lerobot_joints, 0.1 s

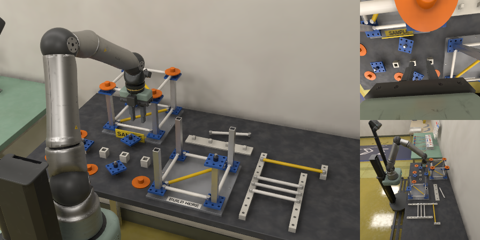R joints -33 23 -38 108 17 54 -12, 508 20 165, 0 0 -100, -1 -100 0, 31. Torso joints 530. Base. Camera -714 -633 1032, 78 31 -54, 36 -93 -2
{"j1.pos": -33.2, "j2.pos": 23.0, "j3.pos": -37.6, "j4.pos": 108.4, "j5.pos": 16.8, "j6.pos": 54.3, "j7.pos": -11.9, "grip.pos": 28, "t1.pos": 530.4, "forward.pos": 0.0, "left.pos": 0.0, "turn_left.pos": 0.0}

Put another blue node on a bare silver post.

{"j1.pos": -33.8, "j2.pos": 27.8, "j3.pos": -34.6, "j4.pos": 105.1, "j5.pos": 19.7, "j6.pos": 53.1, "j7.pos": -9.9, "grip.pos": 28, "t1.pos": 530.3, "forward.pos": 0.0, "left.pos": 0.0, "turn_left.pos": 0.0}
